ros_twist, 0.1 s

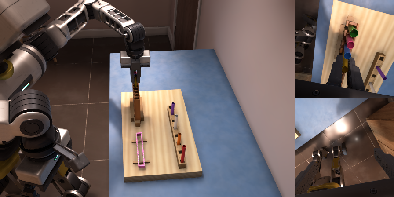R 373 -278 1200, 0 0 -100, 0 -100 0, 110. L 350 349 1003, -1 0 -100, 94 34 -1, 11. Base. Camera 646 -572 1754, -19 72 -66, 97 26 0

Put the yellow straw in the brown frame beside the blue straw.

right_twist: {linear: {x: 0.000, y: 0.000, z: 0.000}, angular: {x: 0.00, y: 0.00, z: 0.00}}
right_gripper: {position: 0.110}
left_twist: {linear: {x: 0.000, y: 0.001, z: -0.022}, angular: {x: 0.00, y: 0.00, z: 0.00}}
left_gripper: {position: 0.010}
cmd_vel: {linear: {x: 0.000, y: 0.000}, angular: {z: 0.00}}
